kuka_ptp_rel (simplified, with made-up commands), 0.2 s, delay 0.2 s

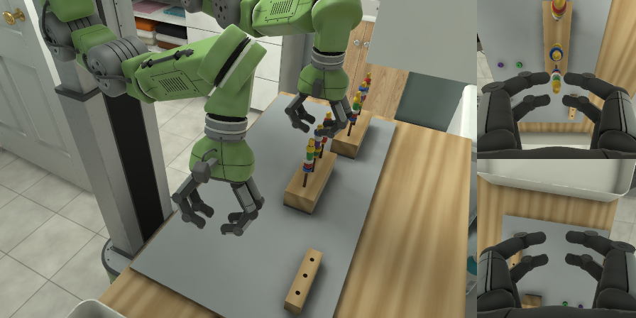R joints 14 -12 83 44 111 135 -81, 513 -387 208, 6 -33 -94, -98 -18 0, 24, tips 18 -21 130, 18 20 131, -18 20 130, -18 -20 130. L joints -29 29 50 31 124 143 -27, 569 -68 212, 1 0 -100, 100 0 1, 17, tips 18 16 131, 18 -16 131, -18 -16 131, -18 16 130. Torso joints 797. Base. Camera 713 -689 649, -36 68 -64, 88 47 0

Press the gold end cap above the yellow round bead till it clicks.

L: PTP_REL {A1 0.06, A2 0.04, A3 -0.39, A4 0.19, A5 0.26, A6 -0.33, A7 0.20}
L: GRIP(7.3)
L: SET_thumb({thumb_x 0.0, thumb_y -4.9, thumb_z 0.0})
L: SET_index({index_x 0.0, index_y 5.5, index_z 0.3})
L: SET_middle({middle_x 0.0, middle_y 4.6, middle_z 0.1})
L: SET_ring({ring_x 0.0, ring_y -4.4, ring_z 0.0})
